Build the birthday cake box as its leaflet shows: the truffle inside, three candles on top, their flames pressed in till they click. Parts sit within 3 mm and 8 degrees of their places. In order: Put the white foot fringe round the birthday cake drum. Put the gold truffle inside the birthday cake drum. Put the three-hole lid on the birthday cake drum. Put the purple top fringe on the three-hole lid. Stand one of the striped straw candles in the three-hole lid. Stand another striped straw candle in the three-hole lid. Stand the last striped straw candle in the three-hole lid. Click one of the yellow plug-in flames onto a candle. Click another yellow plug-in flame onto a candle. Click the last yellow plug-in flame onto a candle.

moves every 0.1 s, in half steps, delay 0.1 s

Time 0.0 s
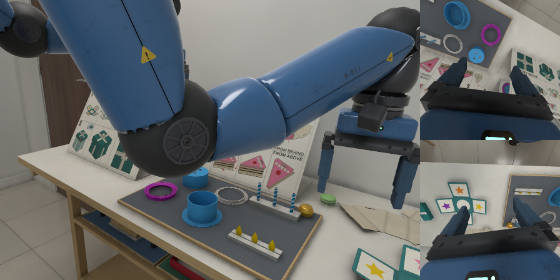C517 R564548347500600500408500540094e495514315 L475529438500600500408500540094e416491388

hold
B502500500
B507499500
B513499500
B520498500
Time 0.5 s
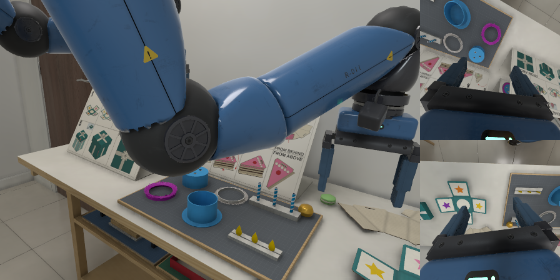C517 R565548348500600500408500540094e496514316 L476528439500600500408500540094e417491389

L503504506 B525498500
R503502506 B528497500
B529497500
B529497500
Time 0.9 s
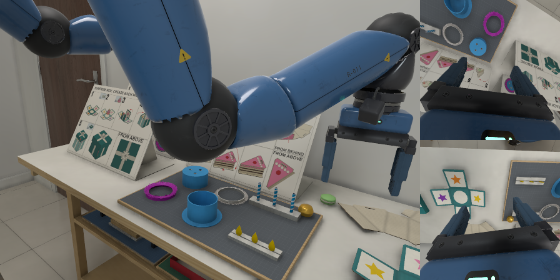C517 R570549359500600500408500540094e500514325 L482529450500600500408500540094e422491398

B528498500
B525498500
B520498500
B514499500
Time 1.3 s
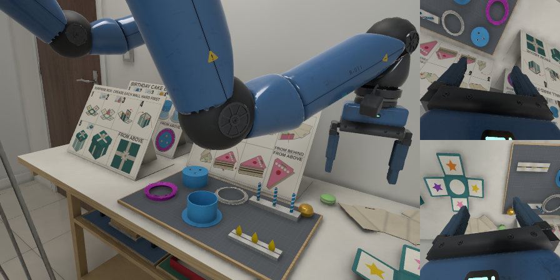C517 R576549369500600500408500540094e506514336 L487529460500600500408500540094e428491409

B508500500
hold
hold
hold
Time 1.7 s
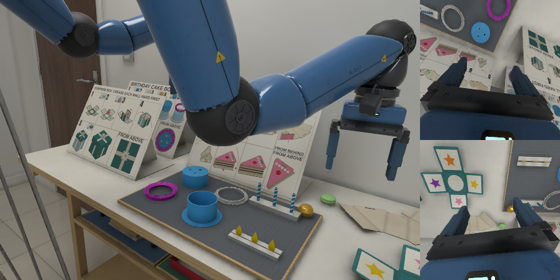C517 R577549372500600500408500540094e508514340 L489529463500600500408500540094e430491413

hold
hold
hold
R501510501 L490510493
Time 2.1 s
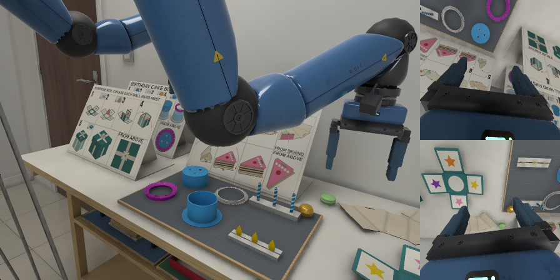C517 R577548371500600500408500540094e508514340 L488529463500600500409500540094e430491413

R496522501 L475520480
R484536510500504500500 L454536464
R473546527501510499500 L438550454
R454548548501516499500 L430560449
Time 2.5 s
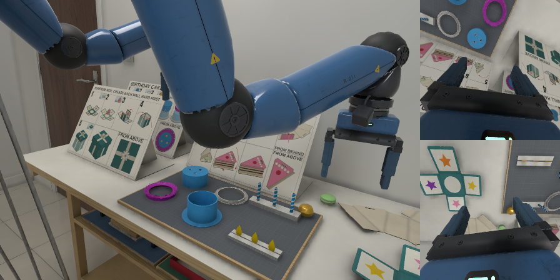C517 R575555373500600500409500542094e507515340 L481535457500600500409500540094e425497409

R440544565500522500500 L428562450
R434542573500524500500 L424560454
R433542574500524500500 L420552458
R433542574500526500500 L410536468
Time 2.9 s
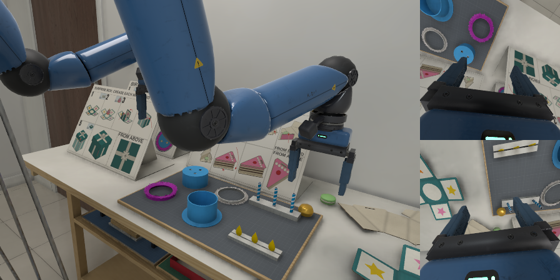C517 R563565388500600500418500557094e499517341 L465548447500600500408500540094e410511397

R434540573503526500500 L400522478
R433540574503524500500 L394516484
R433542574500524500500 L393514488
R433542574500524500500 L393512491
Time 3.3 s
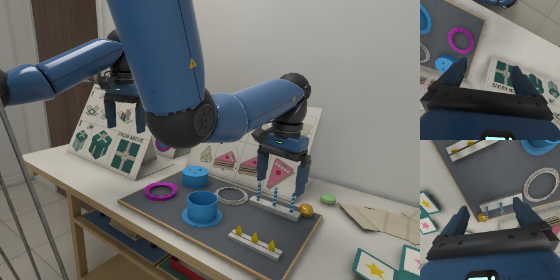C517 R548574404500600500430501571094e495517344 L443553442501600500409500540094e394518386

R433540574503524500500 L391512492
R434540576503526500500 L393510491
R436540572501526501500 L401510491
R443534565501522501500 L427508494
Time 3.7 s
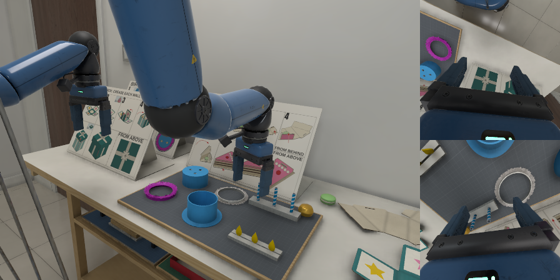C517 R533584421500600499445501584094e493516351 L419555440501600500409501540094e382521375

R453528552501516501500 L453504495
R470518535501510501500 L479502498
R486508520503506500500 L494502500
R496502507 L500500500
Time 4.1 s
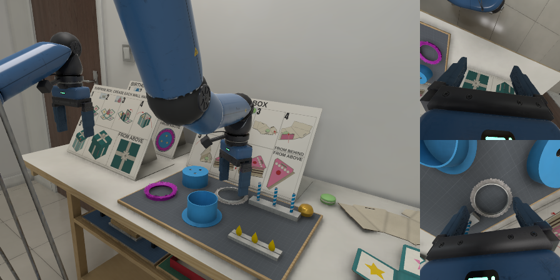C517 R524589431500600500455500589094e492513359 L410556440500600500409500540094e378521370

R499500501500500500500
hold
R500498500
hold
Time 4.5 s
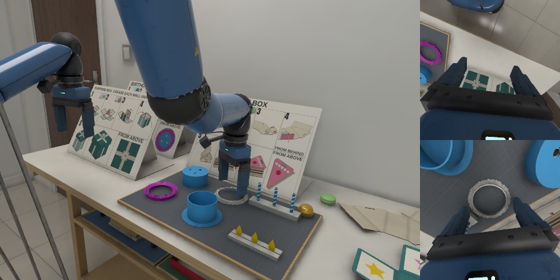C517 R524590431500600500455500589094e492513360 L410556440500600500409500540094e379521370

hold
R501508499
R501516499
R501524499
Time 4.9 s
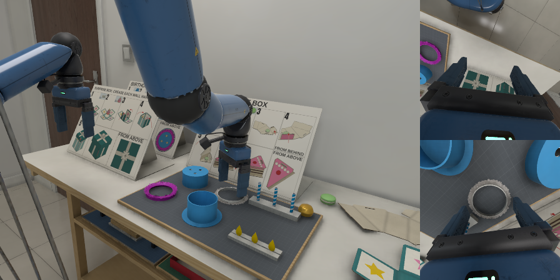C517 R524591431500600500455500589094e492513360 L410556440500600500408500540094e379521370

R500528500
R499522499
R499512499
hold
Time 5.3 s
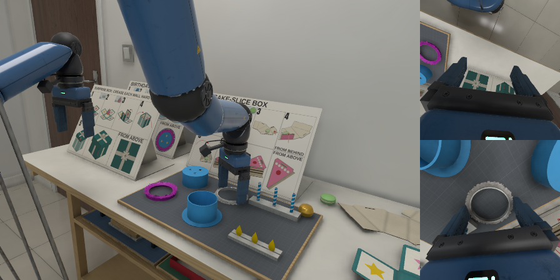C517 R524596431500600500455500589094e493512362 L410556440500600500408500540094e379521370

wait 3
R500500500500500500497
R500500500500500500496
hold
hold
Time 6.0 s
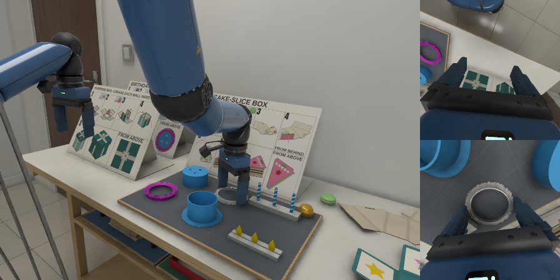C517 R524596431500600500455500589094e493512362 L410556440500600500408500540094e379521370

R500502500500500500497
hold
R500502500500500500497
hold
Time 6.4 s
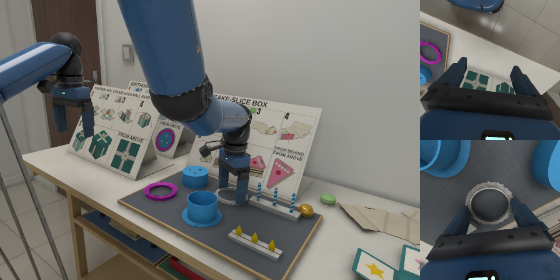C517 R524596431500600500455500589087e493512362 L410556440500600500408500540094e379521370

R500502500500500500497
hold
R500502500500500500497
hold
hold
